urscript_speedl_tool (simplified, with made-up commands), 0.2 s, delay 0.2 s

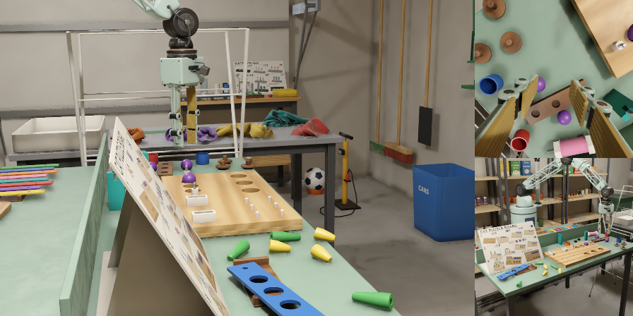R -164 282 1682, 0 100 -1, -51 -1 -86, 59. Base. Camera 396, 0 20 98, 100 2 0

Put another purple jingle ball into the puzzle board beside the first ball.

speedl(in_tool([-0.007, -0.021, 0.047, 0.01, 0.00, -0.05]), a=5)
rq_move(170)
set_base([0.000, 0.000, 0.00])
